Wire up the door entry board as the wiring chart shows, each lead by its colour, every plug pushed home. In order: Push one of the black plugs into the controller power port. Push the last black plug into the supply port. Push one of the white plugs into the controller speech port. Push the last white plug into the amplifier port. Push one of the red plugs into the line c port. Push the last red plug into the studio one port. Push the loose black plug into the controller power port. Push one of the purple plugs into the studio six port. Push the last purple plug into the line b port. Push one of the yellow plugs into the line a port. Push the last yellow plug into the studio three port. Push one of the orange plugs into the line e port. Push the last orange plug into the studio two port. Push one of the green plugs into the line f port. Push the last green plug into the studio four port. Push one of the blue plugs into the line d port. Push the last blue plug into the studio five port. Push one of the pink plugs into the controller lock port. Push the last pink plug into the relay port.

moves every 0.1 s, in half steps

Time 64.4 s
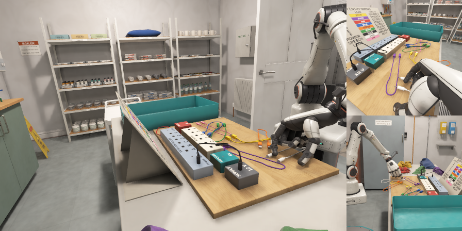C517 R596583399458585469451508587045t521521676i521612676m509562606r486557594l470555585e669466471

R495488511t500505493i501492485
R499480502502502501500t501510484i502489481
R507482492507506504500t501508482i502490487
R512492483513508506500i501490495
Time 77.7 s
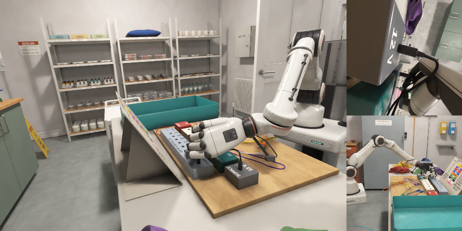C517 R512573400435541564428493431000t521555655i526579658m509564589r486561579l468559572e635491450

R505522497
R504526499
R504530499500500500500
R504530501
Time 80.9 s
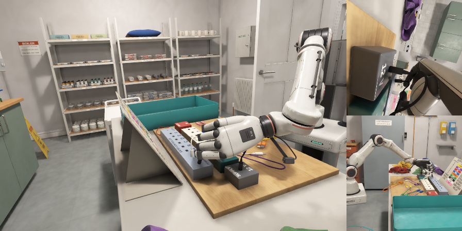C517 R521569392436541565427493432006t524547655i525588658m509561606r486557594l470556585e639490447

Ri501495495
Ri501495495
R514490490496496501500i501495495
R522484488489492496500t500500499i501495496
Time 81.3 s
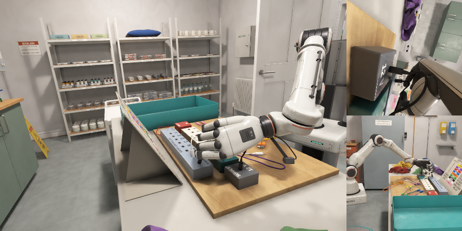C517 R521569392436541565427493432005t524548655i525587657m509561606r486557594l470556585e640490448

R533476487479488494500t501499499
R543468488471486491500
R554462487464482487500i501494495
R560468495460482481500i500500501
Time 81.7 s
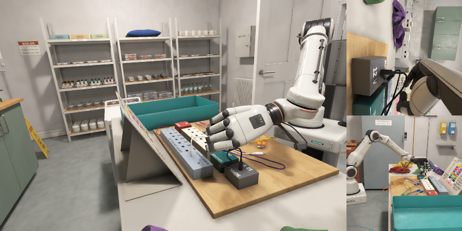C517 R530565389433556549433483427003t524547655i526583653m509561606r486557594l470556585e647479457

R560478504459482477500i499502503
R563482505458482474500i499503503
R567484506456482472500
R567486506459482469500
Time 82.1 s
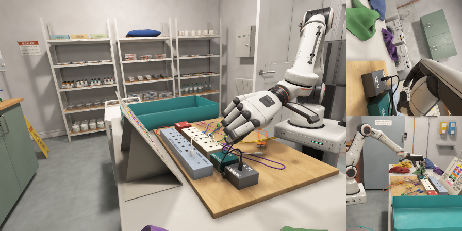C517 R542562388438575522439472426005t525547654i525585657m509561606r486557594l470556585e657468473

R570490505462484466500
R572492505464484462500
R565496505469486463500
R549498504480492471500
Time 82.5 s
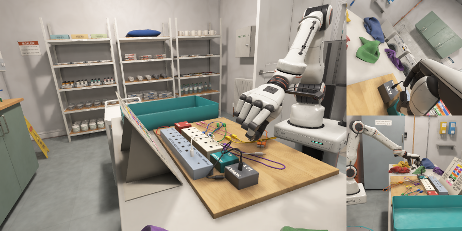C517 R560560386460591490441466427005t525547654i525586657m509561606r486557594l470556585e664463485

R539502503484494476500
R534504506488494478500
R540504506487494473500
R553502504486492464500
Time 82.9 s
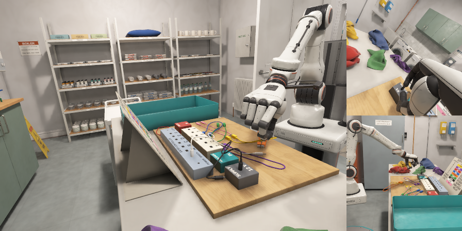C517 R569561385477595478439468428005t525547654i525586657m509561606r486557594l470556585e667462489

R565506507488492457500
R567506508491494455500
R562504509493496456500
R554502508496496459500
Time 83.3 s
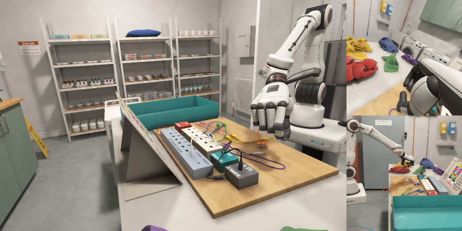C517 R585562386509595469434482427005t525547654i525586657m509561606r486557594l470556585e668462492

R541502508500498466500
R529502507501498475500
R520500504500498485500
hold
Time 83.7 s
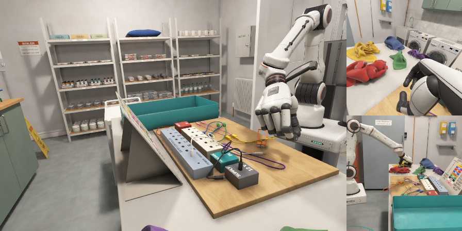C517 R593562386526591469433494426005t525547654i525586657m509561606r486557594l470556585e667462491

R503498503501500498500
R499498502501500498500
hold
hold
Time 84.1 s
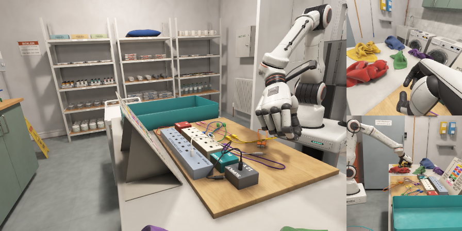C517 R593562386527591470433495426005t525547654i525586657m509561606r486557594l470556585e667462491

hold
hold
R502500501
hold
R502498501
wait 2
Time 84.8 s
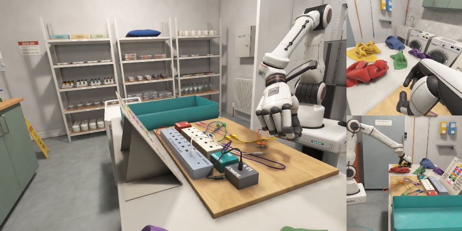C517 R594562386527591470433495426005t525547654i525586657m509561606r486557594l470556585e667462491

R490496512501494498500
R480494523501486496500
R467496538499480496500
R462498549500474494500
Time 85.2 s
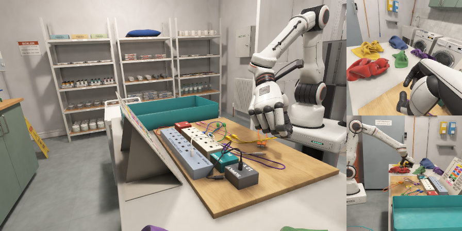C517 R590562391531591473440497420005t525547654i525586657m509561606r486557594l470556585e663463490

R455502559500468492500
R450510566499466491500
R449522572497466491500
R451532573497466491500
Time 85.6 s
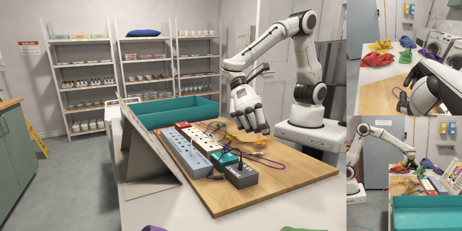C517 R580564405542589481461498408005t525547654i525586657m509561606r486557594l470556585e648467487

R459544565497470491500
R470552551496476493500
R483552535495484494500
R494548521497492497500
